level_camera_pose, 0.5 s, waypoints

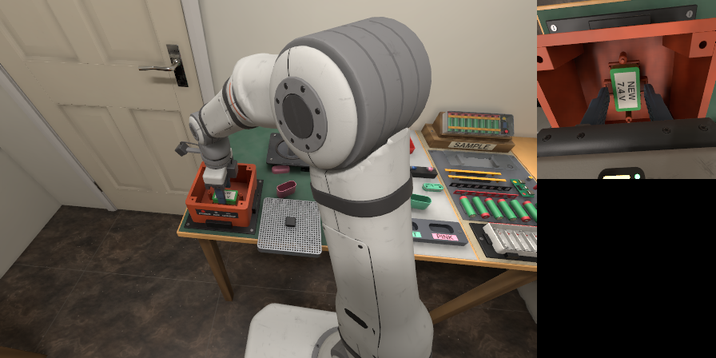R -124 530 429, 0 100 0, 11 0 99, 47. Base. Head 8 48. Camera 579, 0 74 67, 100 0 0
R469632357500600500511500599047 B500500500 E500500

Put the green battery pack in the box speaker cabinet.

R469631357499600500511500599040
